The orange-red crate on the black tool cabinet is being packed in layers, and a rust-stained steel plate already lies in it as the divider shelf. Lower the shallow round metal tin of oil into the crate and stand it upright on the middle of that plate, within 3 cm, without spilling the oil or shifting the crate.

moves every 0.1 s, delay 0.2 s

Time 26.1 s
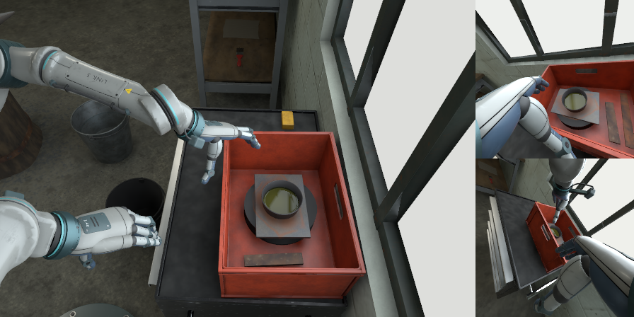C551 R447642316500600500582500558093t515490622i521603619m504605623r487605619l472601598e410604215 L495652370520595476424500435093t515529610i521377606m504376609r488375606l470382584e382599391

done
